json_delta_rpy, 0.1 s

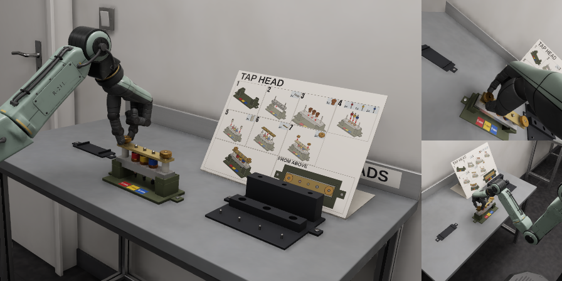R 581 58 116, 0 1 -100, 99 10 0, 11, tips 14 34 149, 25 73 150, 9 54 84, -14 50 74. Camera -70 -858 453, 69 66 -29, 71 -71 6

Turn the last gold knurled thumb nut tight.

{"arm": {"grip": 0.00, "thumb": {"thumb_x": -2.7, "thumb_y": -9.9, "thumb_z": 2.1}, "index": {"index_x": -1.1, "index_y": 9.5, "index_z": 1.9}}}
